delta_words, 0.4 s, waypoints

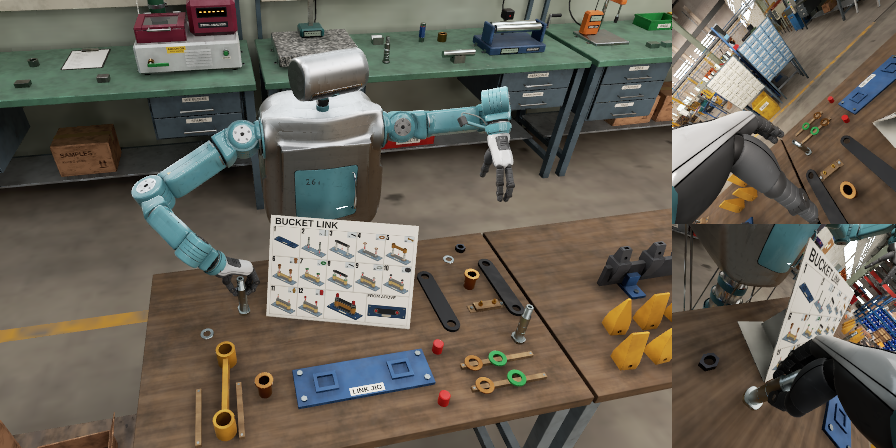R -247 994 958, -1 100 0, 92 1 40, 16, tips 15 30 124, 24 61 125, 6 62 125. L 436 736 1113, 0 100 0, -20 0 98, 96, tips 15 12 123, 21 -106 124, 4 -106 125. Base. Camera 1118, 1 62 79, 100 -2 0

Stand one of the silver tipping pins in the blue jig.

R right 63 up 5 near 58 cw 27 close 15t502524491i498487495m501489496 L right 0
